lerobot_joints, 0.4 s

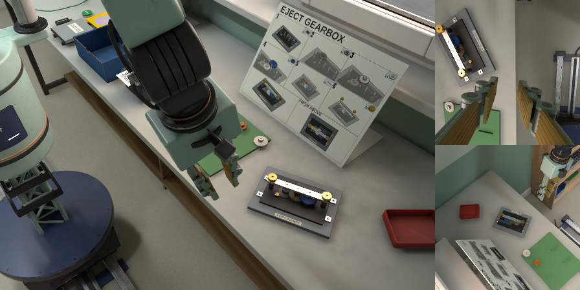R joints -17 40 113 35 27 -5, 702 297 173, -1 27 -96, -16 -95 -27, 37. Torso joints 159. Camera 1051 0 757, -53 44 -72, 64 77 0
{"j1.pos": -16.9, "j2.pos": 39.9, "j3.pos": 112.9, "j4.pos": 34.6, "j5.pos": 27.5, "j6.pos": -4.9, "grip.pos": 21, "t1.pos": 158.8}

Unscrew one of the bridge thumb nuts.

{"j1.pos": -23.3, "j2.pos": 41.8, "j3.pos": 105.9, "j4.pos": 16.1, "j5.pos": 33.2, "j6.pos": -1.0, "grip.pos": 21, "t1.pos": 158.8}
